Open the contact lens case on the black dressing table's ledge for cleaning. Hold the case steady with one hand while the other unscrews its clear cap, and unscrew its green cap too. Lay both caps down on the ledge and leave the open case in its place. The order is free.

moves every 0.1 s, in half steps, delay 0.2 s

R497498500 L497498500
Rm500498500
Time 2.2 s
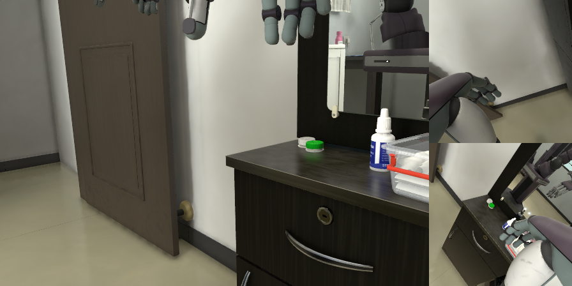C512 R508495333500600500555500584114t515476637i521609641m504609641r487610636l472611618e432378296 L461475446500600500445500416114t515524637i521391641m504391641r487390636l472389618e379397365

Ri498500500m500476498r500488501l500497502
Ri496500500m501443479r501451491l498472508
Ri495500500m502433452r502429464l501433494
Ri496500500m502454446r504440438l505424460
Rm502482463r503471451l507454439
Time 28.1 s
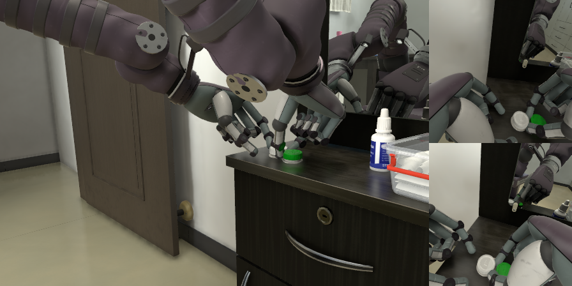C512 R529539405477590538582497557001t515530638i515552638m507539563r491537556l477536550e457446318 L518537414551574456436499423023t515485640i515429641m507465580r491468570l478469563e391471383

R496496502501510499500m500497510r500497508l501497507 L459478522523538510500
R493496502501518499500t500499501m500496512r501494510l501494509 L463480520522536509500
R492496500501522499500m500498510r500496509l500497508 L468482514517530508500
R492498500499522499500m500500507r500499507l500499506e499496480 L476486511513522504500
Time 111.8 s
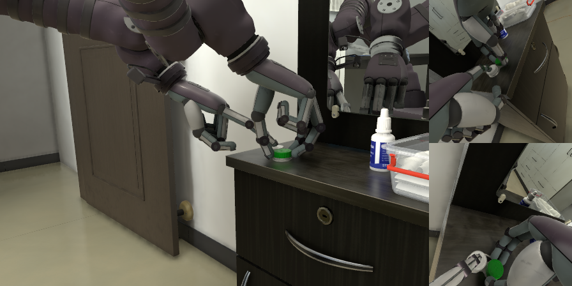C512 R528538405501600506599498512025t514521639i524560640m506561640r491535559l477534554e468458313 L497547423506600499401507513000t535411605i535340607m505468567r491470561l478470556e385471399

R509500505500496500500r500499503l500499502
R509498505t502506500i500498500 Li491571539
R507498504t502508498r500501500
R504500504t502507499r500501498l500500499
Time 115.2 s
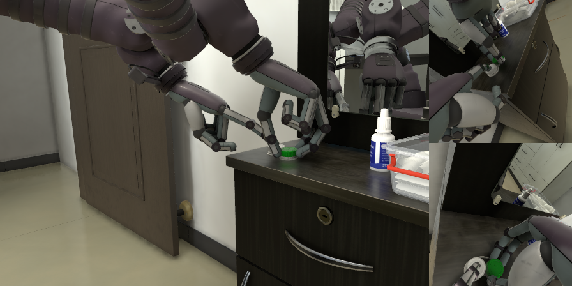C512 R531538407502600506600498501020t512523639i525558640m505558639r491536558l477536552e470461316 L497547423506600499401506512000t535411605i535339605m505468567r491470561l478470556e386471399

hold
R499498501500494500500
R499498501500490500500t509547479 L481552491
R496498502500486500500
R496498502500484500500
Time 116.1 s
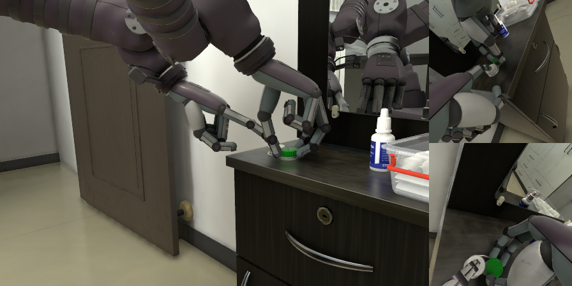C512 R530538407502600506599498510020t515524639i526559640m505558639r491536558l477536552e469460315 L498547423506600499401506512000t535411605i536339606m505468567r491470561l478470556e386471399

R493498505501482501500
R493498502501482501500 L484552488
R493498502501482501500 L485552489
R492498503500484500500 L487552488
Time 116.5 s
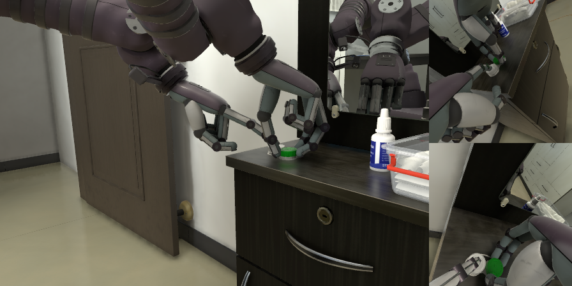C512 R530538407501600506598498519020t517524639i522560640m504558639r491536558l477536552e469460313 L498547424506600499401506512000t535411605i537339606m505468567r491470561l478470556e386472399

R492498503t503545480i497473487 Li491572540
hold
R493498505500496503500
Rt501544480
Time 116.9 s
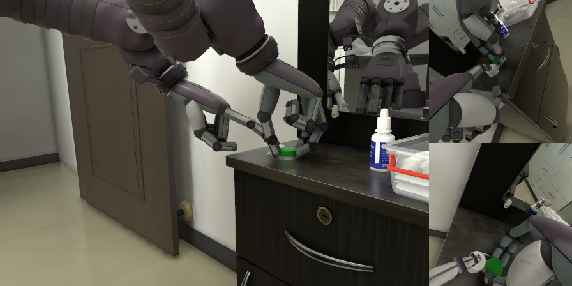C512 R530538406501600506597497526020t518524639i521561640m504557639r491536558l477536552e469459311 L498547423506600498401506512000t535411605i536339606m505468567r491470561l478470556e386472399

Li492572540
Rt500544480
R493498505500496500500
R492498503500490500500t499544480 Li492572540
R492498503500486500500 L488552492
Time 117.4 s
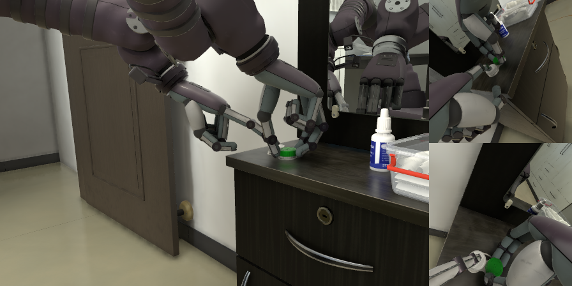C512 R530538406501600506596498527020t518524639i520561640m504557639r491536558l477536552e469459311 L498547423506600498401506512000t535411605i536339606m505468567r491470561l478470556e386472399

R489498503500482500500t498544481
R489498503501480501500e502504486 L491552492
R489500503501478501500
R489500503500478503500t498543481i500470486 L491554492
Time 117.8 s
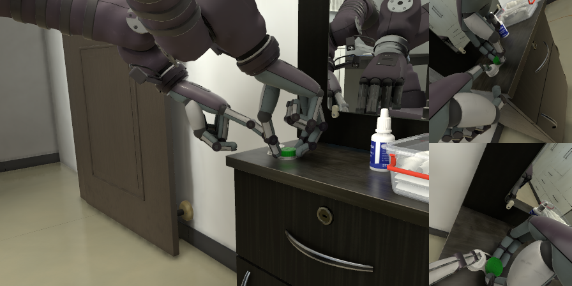C512 R530538406501600506595497532020t516525639i519562641m504557639r491536558l477536552e468459310 L498547423506600498401506512000t535411605i536339606m505468567r491470561l478470556e386472399

R487500505499478501500
R487500505499482501500 L490554491i490571539
Rt496541482i492473488
R489498506501492501500
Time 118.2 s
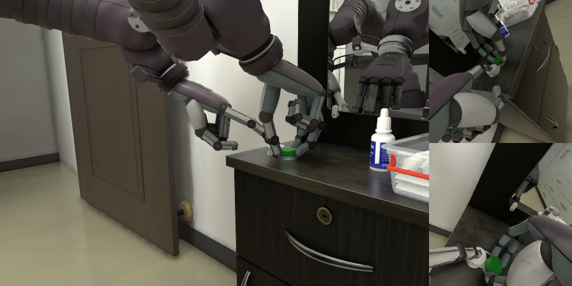C512 R530538406500600506591497541018t518526639i527561640m504558640r491536558l477536552e469459307 L498547424506600498401506513000t535411605i538340607m505468567r491470561l478470556e386473400

R490498505501494501500m502478489 Li489570539
R490498505 Li488570538
Rt496540482i492471486m502477488
hold
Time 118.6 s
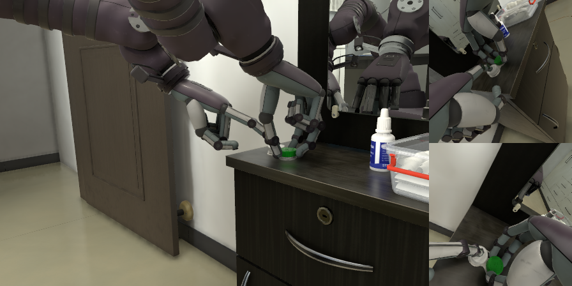C512 R529538406501600506589497545018t517528639i527562641m503559640r491536558l477536552e468459307 L498546424506600498401506513000t535411605i537341607m505468567r491470561l478470556e386473400

R490498505500492503500 L487556491
R492500500499486501500t496539482m505476487 Li489570538
R492500500499482501500 L488556492
R490500499499480501500t496539482i498471487 Li488570538
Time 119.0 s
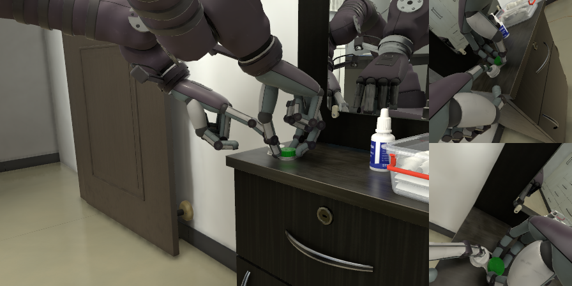C512 R529538407500600507589496546018t515528639i521563641m499559640r491536558l477536552e468459307 L499546424506600498401506513000t535411605i536341608m505468567r491470561l478470556e386473400

R490500499500480503500
R489500501500478503500t495539482i498471487 L488558492
R489500501500478503500t494538483i497468485 Li488569537
R489500501501478501500
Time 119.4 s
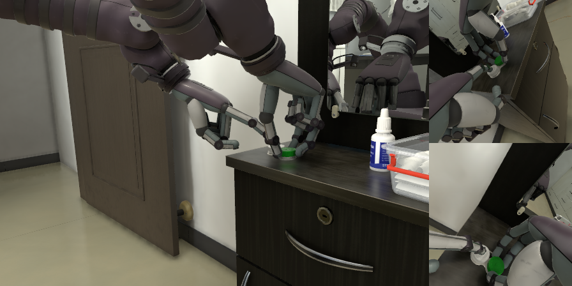C512 R529538406500600506584497554018t516528639i522564641m499558640r491536558l477536552e468459305 L499546424506600498401506514000t535411605i537342609m505468567r491470561l478470556e387474400

Ri497466484 L487560491i487568536
R489500501
R489500501499494501500
Li486567535
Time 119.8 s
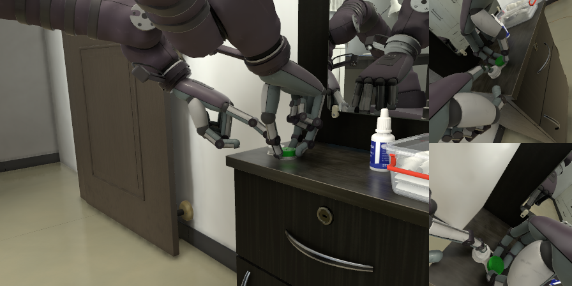C512 R528538406499600507578496562018t516529639i518566641m499558640r491536558l477536552e468459303 L499546424507600498401507514000t535411605i537343610m505468567r491470561l478470556e387474400

R490500502
Li486566535
R490500502499494501500
R490500502499488501500 Li486566535
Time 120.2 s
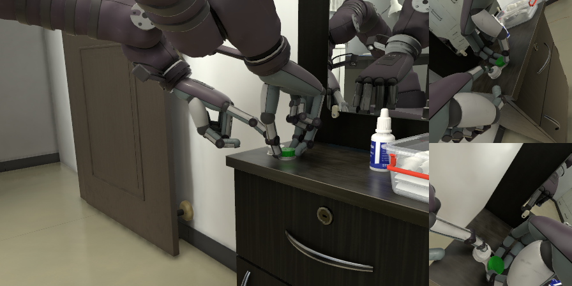C512 R528538406499600507578496563018t517529639i517566641m499558640r491536558l477536552e468459304 L499546424507600498401507515000t535411605i536344611m505468567r491470561l478470556e387474400

R487500502499482501500
R487500502500478503500t493538482i502466485
R485502502500476503500 L485564492i486566534
R489500503501476501500t501536484i503463483m503488494
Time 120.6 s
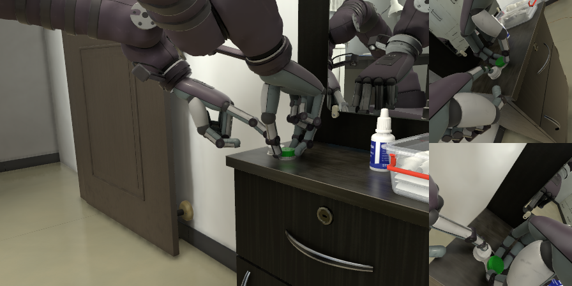C512 R528538406499600506575497566016t515529639i516566641m500554639r491536558l477536552e469460303 L499546424507600499401507515000t535411605i534344611m505468567r491470561l478470556e387474400

R493502499500478500500t513531484i503492498m502487494 L485558492i492569537
R497500497500478500500t513530485i501498503m502484494 Li494570539
R500500497500484500500t507494505i505518513m503501504r500496512l501496510 Li496571540
Rt505493506i504514511
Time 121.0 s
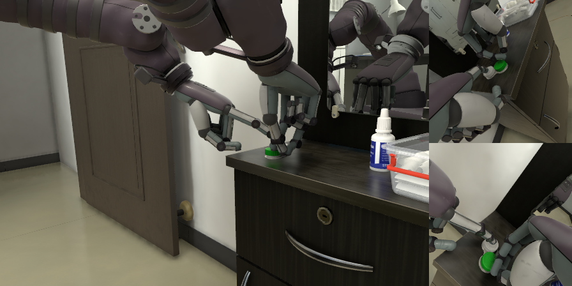C512 R526538406498600506566497575000t509544634i519534629m503551637r491536558l477536552e469461302 L500547424506600499401506514000t535411605i527338605m505468567r491470561l478470556e388475399

Ri504512509m503499502 L484554491i497571540
Ri504509508m501495500 Li498571540
Ri503509506m500494499 Li497571540
R500500500m500493499 L500500500500500500500i497571540
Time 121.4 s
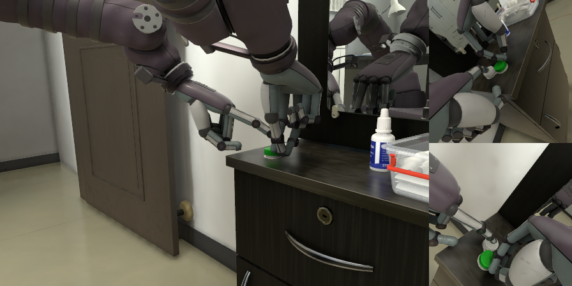C512 R526537405497600507561496579000t511543638i520536634m506553641r491532570l478532562e470462300 L500547425506600499401506513000t535411605i528338605m505468567r491470561l478470556e388476399

Rt505510496i502505503m500492495r500500499l500500499 Li497571541
Rt507522490i500500501m499486491r500500496l500501497 Li497570538
Rt508530485i499496498m499482489 Li498556524
Rt509537478i497490494m498477485r500500496l500501497 Li499547516
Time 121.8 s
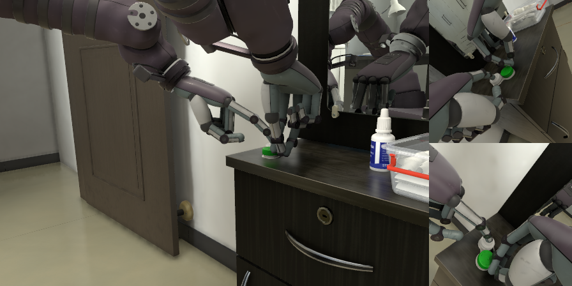C512 R526537406497600507561497579000t511543638i521535635m506551642r491533569l478532562e470462300 L502543425514599498402515512000t535411605i530359626m505468567r491470561l478470556e386473401

Rt507530483i498493496m498479488r500501496l500501497
Rt504513494i501501501m496487493l500501497
Rt508522487i501495498m498481489r500501497l500501497
Rt508515491i503499500m500484491r500501497l500501497
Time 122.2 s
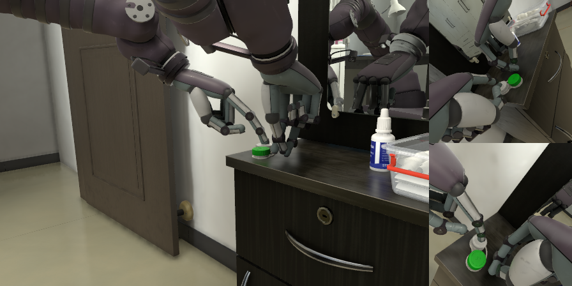C512 R526538406497600506561497579000t509548636i518535635m505553642r491533563l478534557e470462300 L502541426516599497402516511000t535411605i534375636m505468567r491470561l478470556e385472401

Rt503502497i503505503m499492496r500501497l500501497 Li494535509
Rt502496500i503509505m499496498r500501497l500501497
Rt502494501i504509505m500498499r500501497
Rt502494502i504508504m500498500l499501498 Li494534509
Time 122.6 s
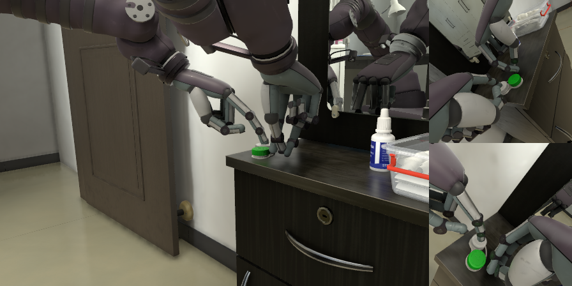C512 R526538405497600506561497579000t513546635i523537637m506552641r491535560l478535553e470462300 L502541425516599497402516511000t535411605i533375636m505468567r491470561l478470556e385472401

R499492501t501491502i503508503m500501500r500501500l499500500
R499482501t501482502i503515502m500510500r500498506l500498505 Li494533509
R499472501t501474501i502521501m500517500r501495509l501496510
R497470500t500478501i501520500m500516500r501496509
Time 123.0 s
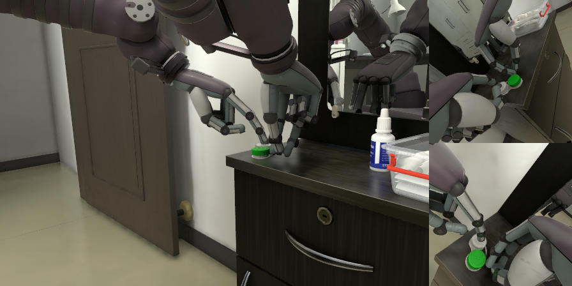C512 R526537406497600506561497579000t514536637i527548641m506554641r491535559l477535553e470462300 L502541425516599497402516512000t535411605i531375636m505468567r491470561l478470556e385472401

R499476499500510500500m500509500r500499507l500499506 L483550495i495532509
R501484499500524500500t500496501i498505500l500500502 L480554492506502527500
R503492500500536500500i497501500 L478556491506504529500
R501498501500544500500m500499499 L475560488506504532500i495532510
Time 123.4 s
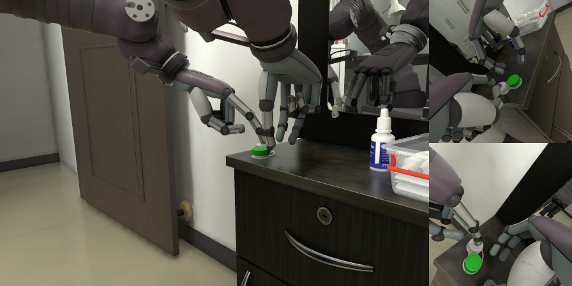C512 R527533405497600507565497576040t515514639i527568641m506570642r491532569l478532562e468459301 L502541425516599497402516512000t535411605i531374636m505468567r491470561l478470556e385471401

R501500501500546500500t500501500i498500499e485478522 L473564489506504532500
R501500501500546500500 L471568487506504535500
R503500500500546500500t500501501 L472572486506504535500
R503500500499548499500 L471574484506504538500i498536512
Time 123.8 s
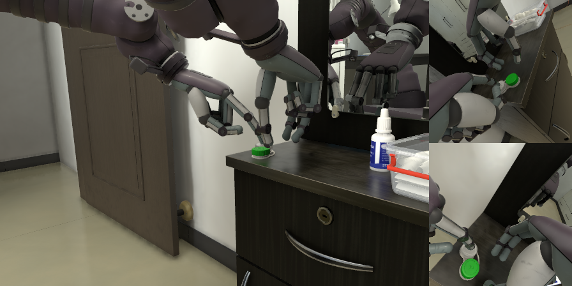C512 R527533406499600507581497558039t515515639i524568641m506569641r491532570l478532563e465455305 L501541425514599498402514512000t535411605i529370634m505468567r491470561l478470556e384471401

R503500500499548499500 L469578483506504538500
R503500503500546500500 L469580483506506541500i499539513
R504500501500544500500e504506525 L469582480508506542500i500541514
R504502501500542500500 L469584480506508544500i500543515
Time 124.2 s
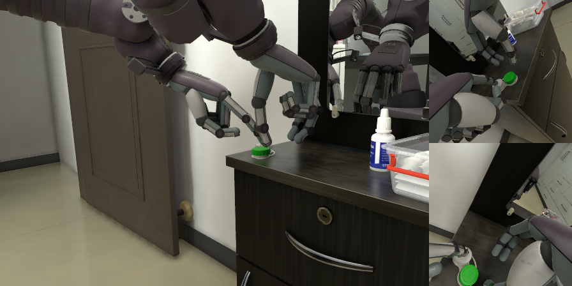C512 R527533405500600507592497538038t515516640i524568641m506569641r491532570l478532563e465454308 L500542424513599498402513512000t535411605i527365632m505468567r491470561l478470556e384470401

R503502500500538500500 L471584479506508544500i500546516
R501502501500532500500 L478582480i502551519
R501500501500522500500 L483578480i503553523
L486576479506506538500i504557524
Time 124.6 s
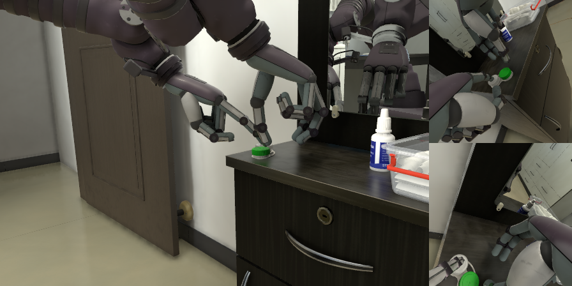C512 R528533406502600507599497516038t515516640i524568641m506569641r491532570l478532563e465455312 L497543424509600499401509512000t535411605i525353622m505468567r491470561l478470556e384469400

R501500499 Li502558526
Li501562529
L489562488507506534500i499564532
Li495568535
